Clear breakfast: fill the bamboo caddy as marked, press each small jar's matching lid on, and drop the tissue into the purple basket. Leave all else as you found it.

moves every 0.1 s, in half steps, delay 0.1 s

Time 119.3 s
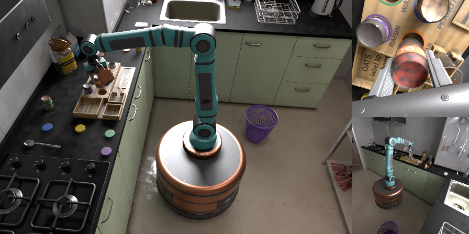C547 R396757554500600500585500552045

hold
hold
hold
hold
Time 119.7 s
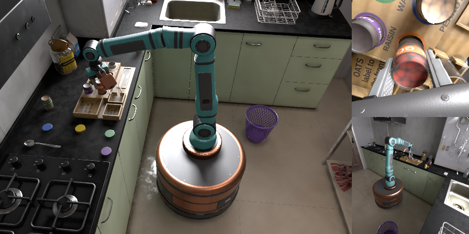C547 R397763553500600500585500553045

R502502501
R502510501499500502500
R502520501
R501526498
R501532498
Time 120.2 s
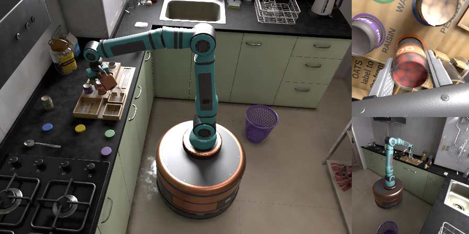C547 R396766554500600499585501553045

R501536498
R501532498
R501524498
hold
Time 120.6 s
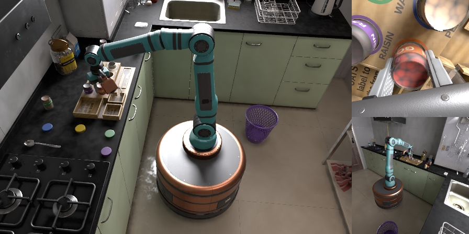C547 R396772554500600499585501553045

R501506498500500500517
R501500498
hold
hold
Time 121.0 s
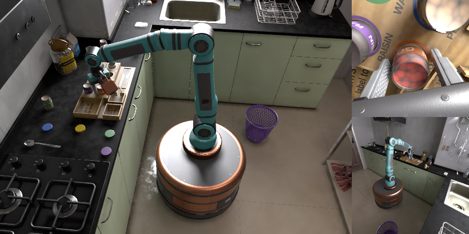C547 R396773554500600499585501553062

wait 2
R501470498500500500512
R499438497
R489394495
R472374489
R430390476
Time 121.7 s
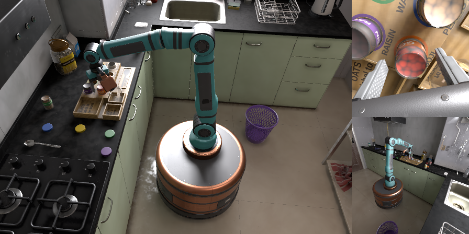C547 R396765553500600499585501553074

R387426461
R353464451
R339486447
R337494446
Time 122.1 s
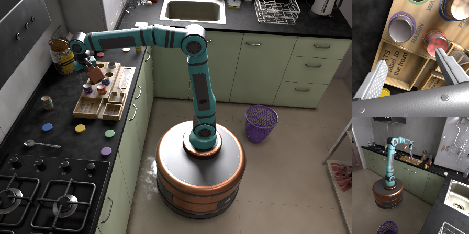C547 R380750549500600499585500553074

R335498445502498501500
R335500445
R335502445
R343512447
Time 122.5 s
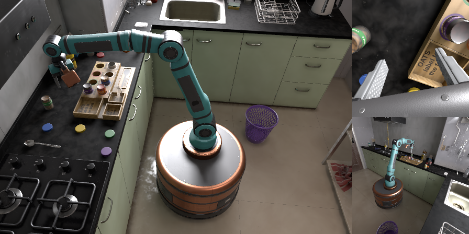C547 R350749539500600500584500554074

R359524453
R398538466
R439544479
R475532491
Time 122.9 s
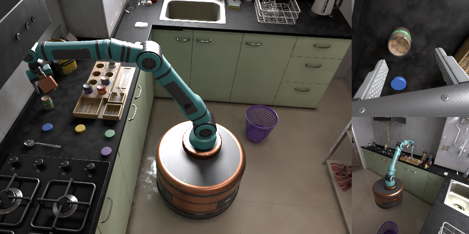C547 R328754532500600500584500554074

hold
R498504499
hold
hold
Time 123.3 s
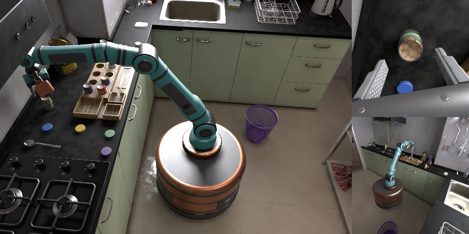C547 R326757531500600500584500554074

hold
R503520499
R503544499500502500500
R503572499
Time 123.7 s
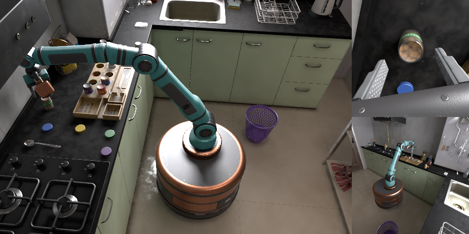C547 R326759531500600500584500554074

R503584499
R503574499
R503556499
R502530501
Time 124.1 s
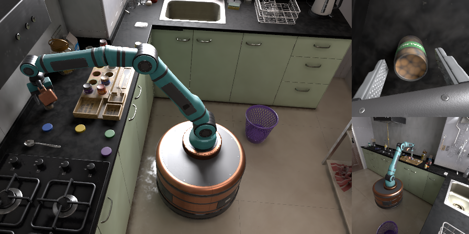C547 R326772531500600500585500553074

hold
hold
R501498498500500500469
hold
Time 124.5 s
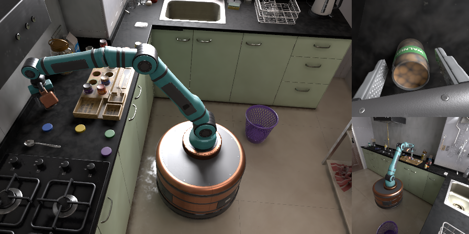C547 R326775531500600500585500553074

hold
hold
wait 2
R503472499
R504444505
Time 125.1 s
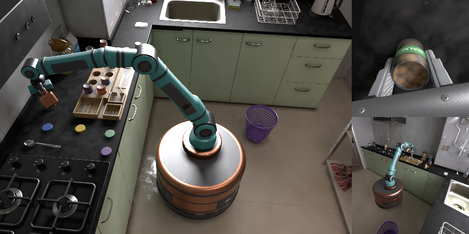C547 R326775531500600500585500553046

R513414528
R525402557
R542416592
R562440617
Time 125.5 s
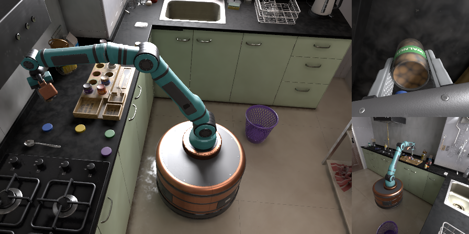C547 R328762536500600500585500553046

R580466626
R597480626
R612490614
R625494601
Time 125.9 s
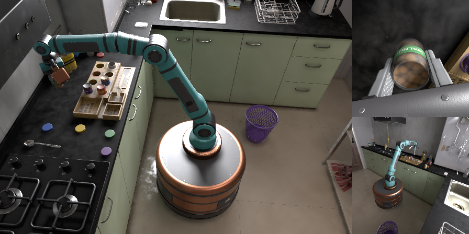C547 R343756559500600500585500553046

R637498583
R643500567
R642508550
R632518536
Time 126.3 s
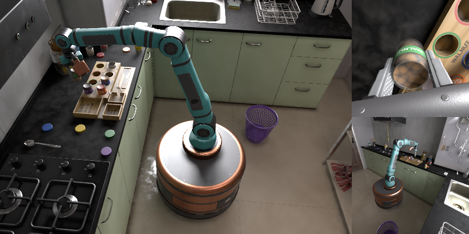C547 R363757571499600500585501553046

R598528519
R561534509
R528526501
hold
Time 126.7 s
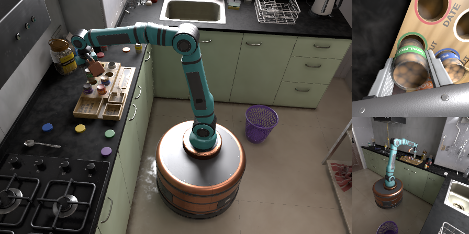C547 R378762575499600500585500553046

hold
hold
hold
R499504497
R499512497
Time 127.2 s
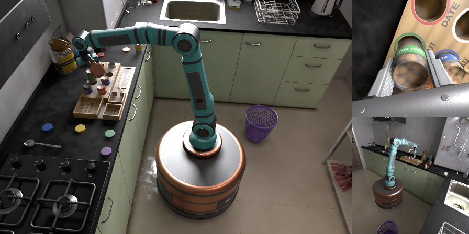C547 R379763575500600500585500553046

R498522499
R501526498
R501532498
R501534498
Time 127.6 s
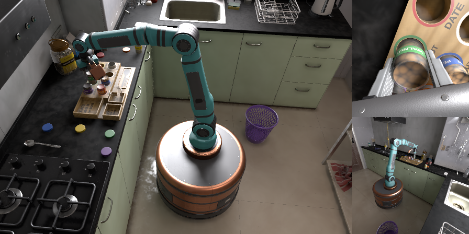C547 R379767575500600500585500553046

R501532498
R501524498
R502514497
R502506497500498500516
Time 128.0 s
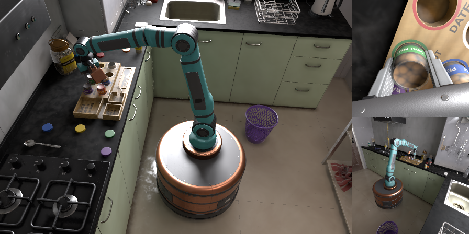C547 R379772575500600500585500553046

hold
hold
hold
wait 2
R501472498500500500512
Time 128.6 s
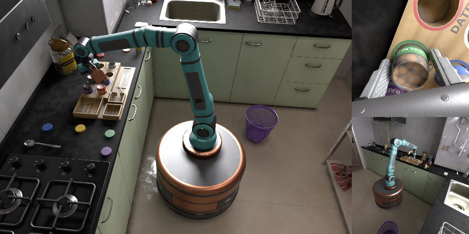C547 R379773575500600500584500554062

R501442503
R497410519500504500500
R490396544500506500500
R480418585500510500500
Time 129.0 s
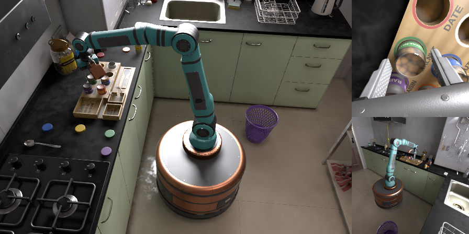C547 R378764577500600500585500553067

R470452622500514500500
R463482648500518500500
R461494658502522501500
R462496659502524501500
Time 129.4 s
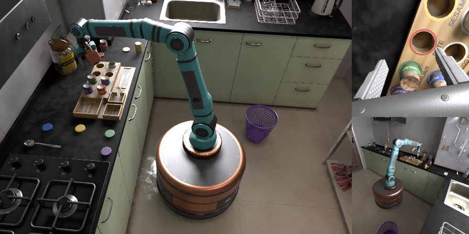C547 R373756597500600499589500546074

R462496659502524501500
R462498659502524501500
R462498659502524501500
R462498659503522499500
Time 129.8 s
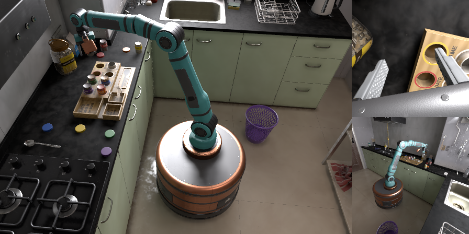C547 R366755624500600499594501533074

R462500657503522499500
R466512647503520499500
R469526631502516501500
R479538591502512501500
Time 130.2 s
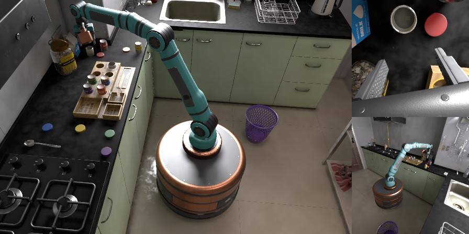C547 R360757649500600500598500521074

R489542553
R496530521
hold
hold
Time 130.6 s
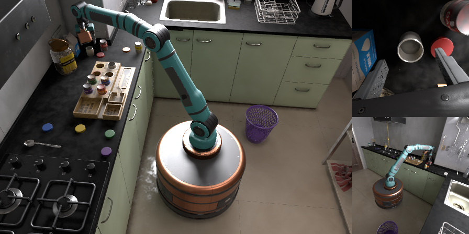C547 R358763659500600500599500517074

hold
hold
R501524496
R502550494
R502564494
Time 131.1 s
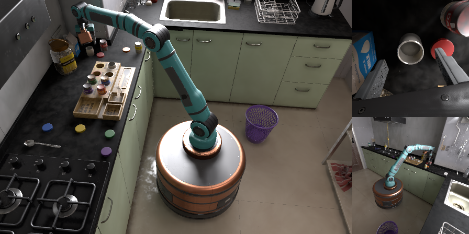C547 R358764659500600500599500517074

R501558496
R502536497
hold
hold
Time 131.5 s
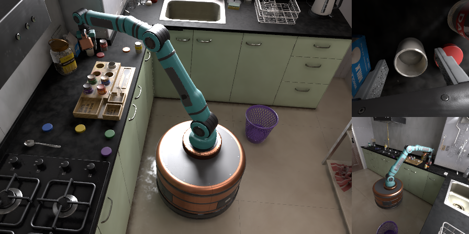C547 R357774659500600500599500517074

R501498498500500500471
hold
hold
hold
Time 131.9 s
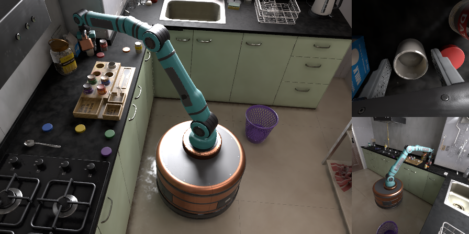C547 R357775659500600500599500517053

R502496497
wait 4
R501494498
hold
hold
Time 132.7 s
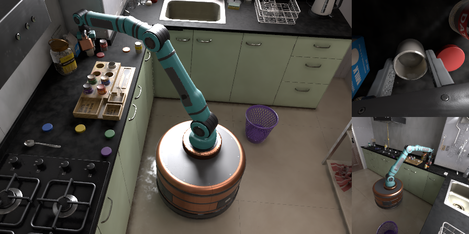C547 R357775659500600500599500517048

R502496497
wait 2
R501472498
R502444497500502500500
R510406485500504500500
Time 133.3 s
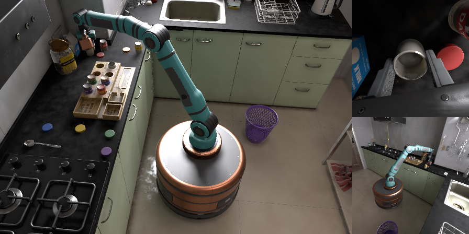C547 R357772659500600500599500517048

R521384468500508500500
R542392436500512500500
R561416406502516501500
R578450381500518500500
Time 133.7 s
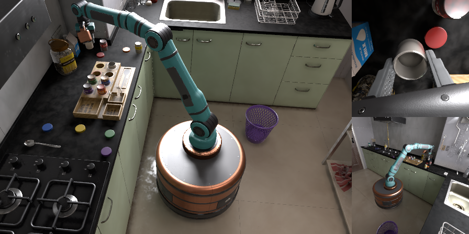C547 R363755650500600500599500511048

R586474370500520500500
R587490368500522500500
R586496365500524500500
R588498366500524500500
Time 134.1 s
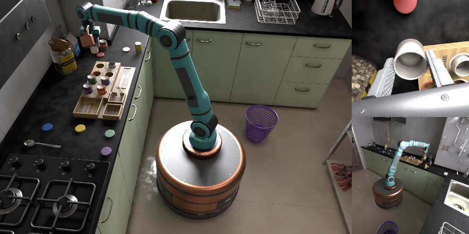C547 R377753629500600501600500498048

R588498366500524500500
R588498366498522499500
R587502368497520501500
R579520380497518501500
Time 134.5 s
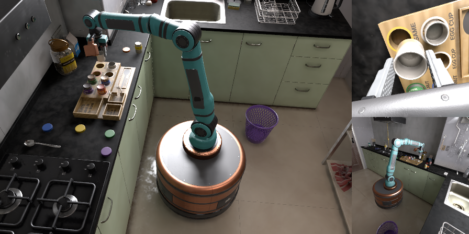C547 R391753607500600501599500485048

R567540398500514500500
R545552431500510500500
R524550463
R510532485
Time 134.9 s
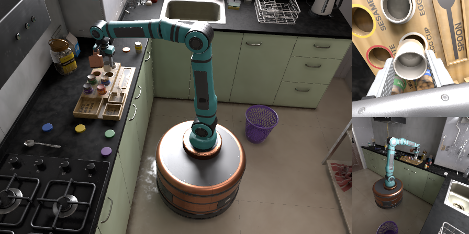C547 R400760594500600501598500479048

R503516495
hold
hold
hold
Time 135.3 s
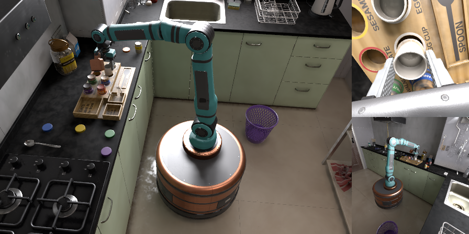C547 R400763593500600500598500478048

R501504498494502501500
R502510501
R502520501494500501500
R502526501497500501500
R501532498
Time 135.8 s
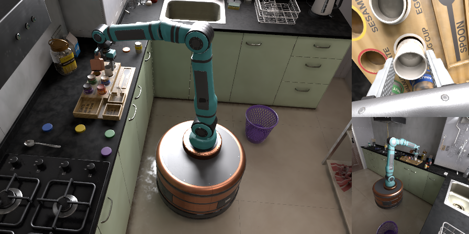C547 R400765594499600497597500478048

R501536498
R502532497
R501524498
R501512498
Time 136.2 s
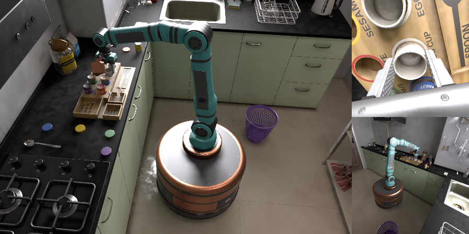C547 R400771594499600497597500477048

R501506498500500500514
hold
hold
hold
